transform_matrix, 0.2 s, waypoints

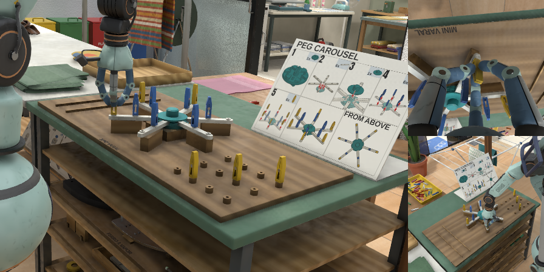R 360 214 940, 3 7 -100, 56 83 7, 9, tips 0 -9 144, 13 6 147, -12 6 147. Base. Camera -295 -907 1302, 62 71 -32, 77 -63 8
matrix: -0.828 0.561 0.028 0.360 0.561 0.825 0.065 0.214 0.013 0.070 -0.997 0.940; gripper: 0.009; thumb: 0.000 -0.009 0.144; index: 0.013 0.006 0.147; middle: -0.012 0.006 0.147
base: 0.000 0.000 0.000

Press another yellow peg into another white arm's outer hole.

matrix: -0.827 0.561 0.028 0.360 0.561 0.825 0.065 0.214 0.013 0.069 -0.997 0.940; gripper: 0.011; thumb: 0.000 -0.011 0.145; index: 0.015 0.007 0.147; middle: -0.014 0.007 0.147
